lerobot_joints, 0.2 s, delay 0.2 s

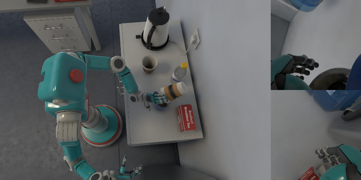R joints -9 26 56 125 -85 58 -121, 295 -295 237, 59 80 11, 81 -58 -10, 63, tips 10 -8 81, 14 69 82, 3 70 83, -8 70 80, -19 69 68. L joints 72 13 -108 71 -69 -77 94, 475 -17 159, 99 10 10, 3 59 -81, 63, tips 11 12 79, 14 -60 82, 3 -66 83, -9 -64 80, -18 -59 72. Torso joints 329. Camera 307 -246 1018, 3 31 -95, 100 -9 0
{"right_j1.pos": -8.6, "right_j2.pos": 26.4, "right_j3.pos": 56.4, "right_j4.pos": 124.6, "right_j5.pos": -84.6, "right_j6.pos": 58.2, "right_j7.pos": -120.7, "right_grip.pos": 100, "right_thumb_x.pos": 9.8, "right_thumb_y.pos": -7.6, "right_thumb_z.pos": 81.3, "right_index_x.pos": 13.9, "right_index_y.pos": 69.4, "right_index_z.pos": 82.1, "right_middle_x.pos": 2.6, "right_middle_y.pos": 69.8, "right_middle_z.pos": 82.7, "right_ring_x.pos": -8.3, "right_ring_y.pos": 70.1, "right_ring_z.pos": 80.3, "right_little_x.pos": -18.6, "right_little_y.pos": 68.6, "right_little_z.pos": 67.6, "left_j1.pos": 71.9, "left_j2.pos": 12.5, "left_j3.pos": -107.9, "left_j4.pos": 70.6, "left_j5.pos": -68.8, "left_j6.pos": -76.7, "left_j7.pos": 94.2, "left_grip.pos": 100, "left_thumb_x.pos": 11.1, "left_thumb_y.pos": 12.3, "left_thumb_z.pos": 79.3, "left_index_x.pos": 14.3, "left_index_y.pos": -60.1, "left_index_z.pos": 82.1, "left_middle_x.pos": 2.7, "left_middle_y.pos": -66.0, "left_middle_z.pos": 82.6, "left_ring_x.pos": -8.6, "left_ring_y.pos": -63.9, "left_ring_z.pos": 80.2, "left_little_x.pos": -18.1, "left_little_y.pos": -58.8, "left_little_z.pos": 72.0, "t1.pos": 329.0}

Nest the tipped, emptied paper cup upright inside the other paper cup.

{"right_j1.pos": -8.6, "right_j2.pos": 26.4, "right_j3.pos": 56.3, "right_j4.pos": 124.6, "right_j5.pos": -84.6, "right_j6.pos": 58.1, "right_j7.pos": -120.7, "right_grip.pos": 100, "right_thumb_x.pos": 9.8, "right_thumb_y.pos": -7.6, "right_thumb_z.pos": 81.3, "right_index_x.pos": 13.9, "right_index_y.pos": 69.4, "right_index_z.pos": 82.1, "right_middle_x.pos": 2.6, "right_middle_y.pos": 69.8, "right_middle_z.pos": 82.7, "right_ring_x.pos": -8.3, "right_ring_y.pos": 70.0, "right_ring_z.pos": 80.3, "right_little_x.pos": -18.6, "right_little_y.pos": 68.6, "right_little_z.pos": 67.6, "left_j1.pos": 70.7, "left_j2.pos": 10.1, "left_j3.pos": -110.7, "left_j4.pos": 66.5, "left_j5.pos": -75.7, "left_j6.pos": -81.1, "left_j7.pos": 92.3, "left_grip.pos": 100, "left_thumb_x.pos": 10.1, "left_thumb_y.pos": 9.3, "left_thumb_z.pos": 79.9, "left_index_x.pos": 14.0, "left_index_y.pos": -70.2, "left_index_z.pos": 81.4, "left_middle_x.pos": 2.7, "left_middle_y.pos": -70.5, "left_middle_z.pos": 82.1, "left_ring_x.pos": -8.6, "left_ring_y.pos": -69.7, "left_ring_z.pos": 80.2, "left_little_x.pos": -18.2, "left_little_y.pos": -68.8, "left_little_z.pos": 67.8, "t1.pos": 329.0}
